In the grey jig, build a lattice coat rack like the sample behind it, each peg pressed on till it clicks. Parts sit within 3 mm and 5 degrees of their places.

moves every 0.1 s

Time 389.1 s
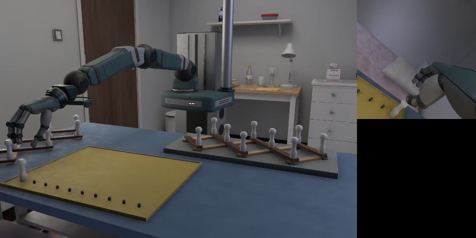C513 R393556445477589461454455423033t515523624i524571625m506571625e460503564

R483513499499502501500
R493512500
hold
R499502500
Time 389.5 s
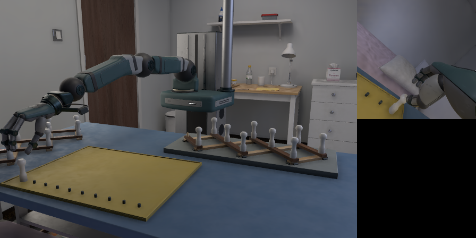C513 R390560445476589461454454424033t515523624i524571625m506571625e458512564

hold
R500500500
hold
hold
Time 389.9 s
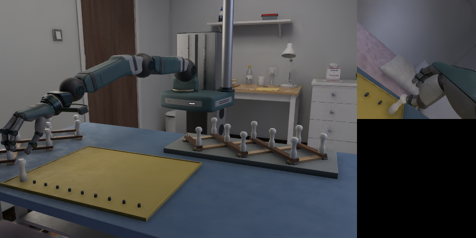C513 R390560445476589461454454424033t515523624i524571625m506571625e458512564

R500508500
R500516500
R500522501
R501523502
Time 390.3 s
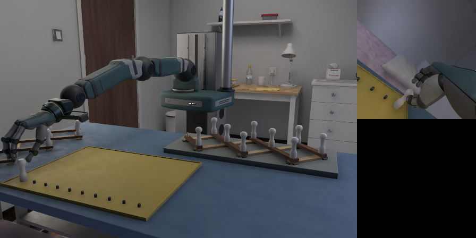C513 R390567445476589461454454424033t515523624i524571625m506571625e458515564

R502520503
R501517502
R501513501
R501509501
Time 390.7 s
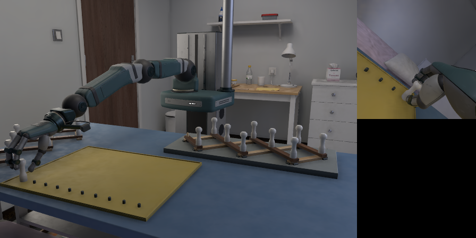C513 R391573446476589461454454424033t515523624i524571625m506571625e458518564

R501504501
hold
hold
Rt500504500i500496500m500495500
hold
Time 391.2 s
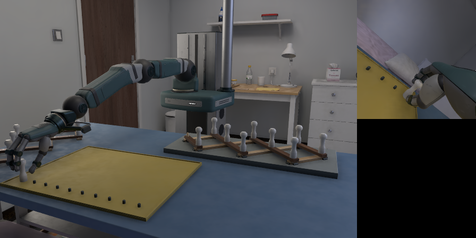C513 R391574446476589461454454424031t515524624i524570625m506570625e458518564

Rt500504500i500496500m500495500
Rt500503500i500496500m500495500
Rt500503500i500496500m500495500
Rt500503500i500496500m500495500
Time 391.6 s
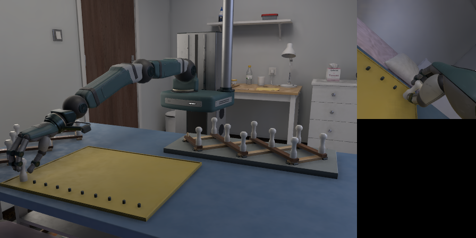C513 R391574446476589461454454424020t515528624i524564625m506563625e458518564

Rt500504500i500496500m500495500
Ri500496500m500495500
Rt500504500i500496500m500495500
Rt500504500i500496500m500495500
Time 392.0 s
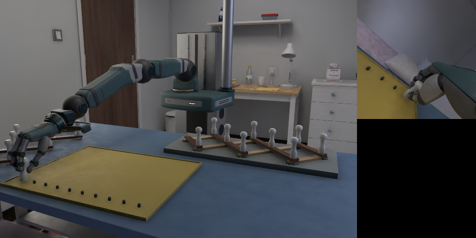C513 R391574446476589461454454424011t516533624i524559625m506557625e458518564

Rt500504500i500496500m500495500
Rt500499500m500499500
Rt500505498i500499499m500498498
Rt501510496i499497498m500496497
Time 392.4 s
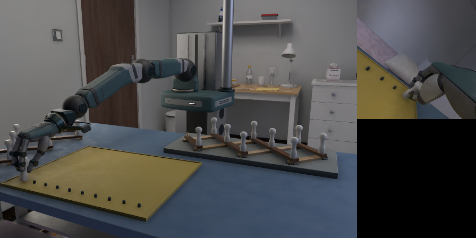C513 R391574446476589461454454424008t515533624i524557625m506555626e458518564

R500499500t501514496i499496498m500495497
R500494500
R500488500
R500482500
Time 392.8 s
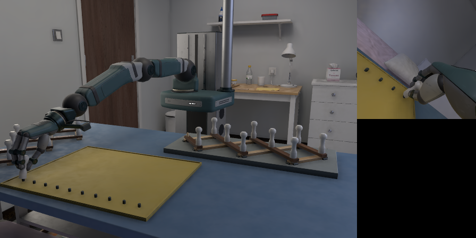C513 R391571446476589461454454424005t516536624i524557625m506554625e458516564

R500478500i499495499m499494498
R501469500501500499500
R505464501
R519462504501498500500i499493498
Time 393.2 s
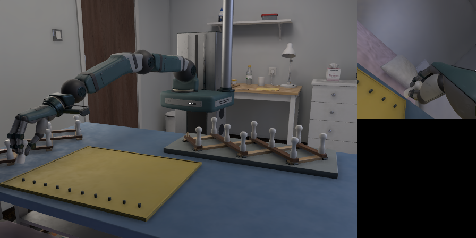C513 R392560446477589461453455424004t516536624i524557625m506553625e459507565

R533465508502497500500
R545474513502496499500
R551486516503495498500
R555495517503494498500
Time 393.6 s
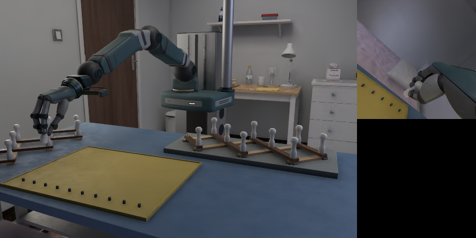C513 R409549451480590462458457420003t516536624i524556625m505552625e467483569

R555499519504494498500
R555500521504494498500
R554500522504494498500
R553501523503494498500
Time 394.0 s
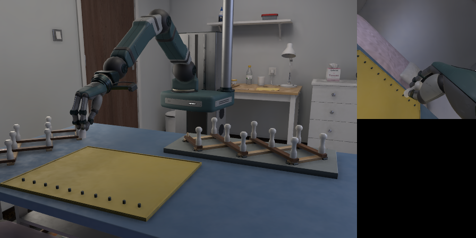C513 R431548460485592465464461415003t516536624i524556625m505552625e476468576

R552501525503494498500t500512496
R551501527504494498500
R551500529504494499500
R550500530504493499500
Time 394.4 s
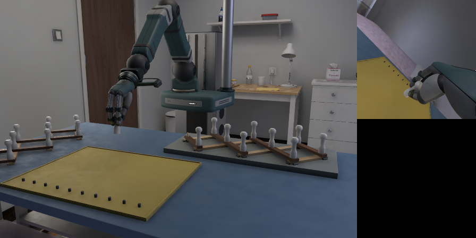C513 R453548472489594467471465411003t516536624i524556625m505552625e485457584

R549501532504494499500
R547501534504494498500
R546500536505494498500
R545500537505493499500
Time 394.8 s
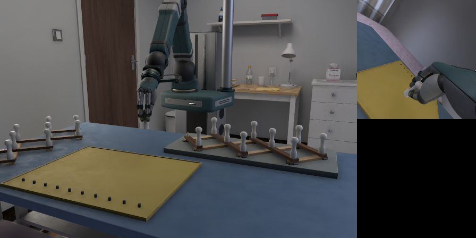C513 R472548487493596471479471407003t516536624i524556625m505552625e493448594

R543500539504493499500
R541501541504493499500
R540501542504493499500
R538501544505493499500
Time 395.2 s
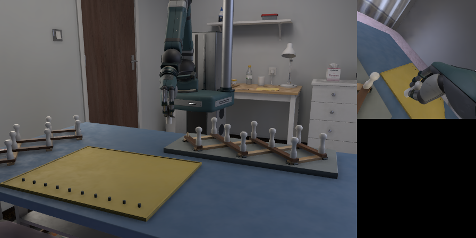C513 R489548504496597476488475404003t516536624i524556625m505552625e498442607

R535503544505494499500
R530509540504494499500
R524515534503495499500
R516521523503497499500
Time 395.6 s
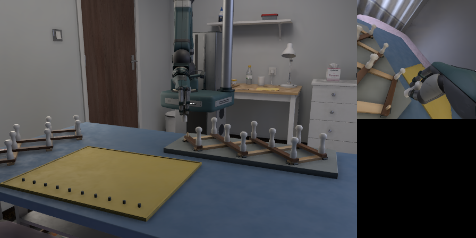C513 R501552522499598480496480402003t516536624i524556625m505552625e501439617

R509523512502498500500
R505519504
R502513501
R501506500i498494497m501497498
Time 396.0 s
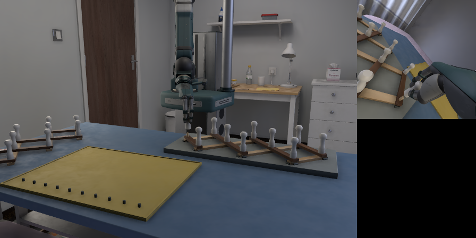C513 R503560525499598482498482402003t516536624i524556625m505552625e502440612

hold
hold
hold
R498502501
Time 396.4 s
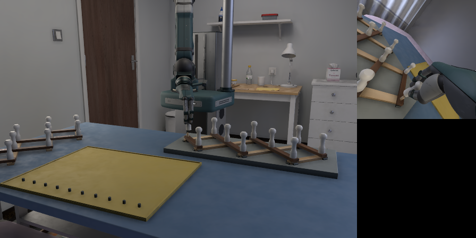C513 R503560525499598482498482402004t516536624i524556625m507553625e502440611

R497505502500501500500
R497507502
R499506501
R500505500
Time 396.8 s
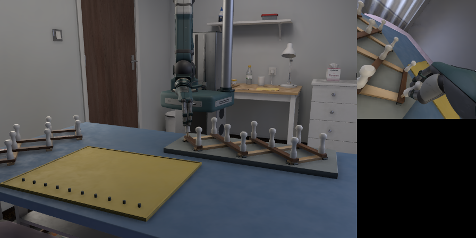C513 R502563525499598482497482402004t516536624i524556625m507553625e501441609

R500503499
R500502499
R501502500
R501502501
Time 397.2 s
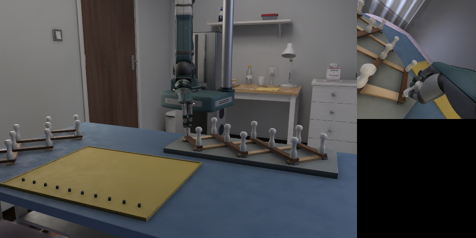C513 R503564525499598482497482402004t516536624i524556625m507553625e501441608

R500502501
R499502501t500508498i498495499m500498500
hold
R500502500
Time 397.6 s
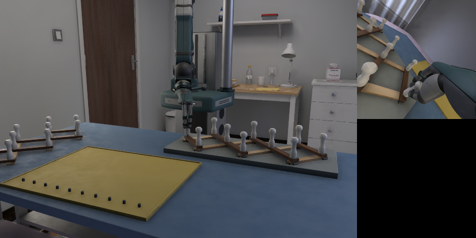C513 R502564526499598482497482402004t516536624i524557625m507554625e501441607

R501503499
R501503499
R501503500
hold
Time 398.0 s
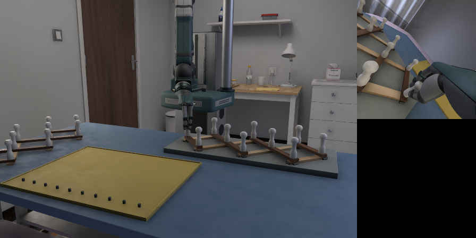C513 R503566525500598482497482402005t516536624i523556625m507554626e501442606

hold
hold
R500503500
R500506500
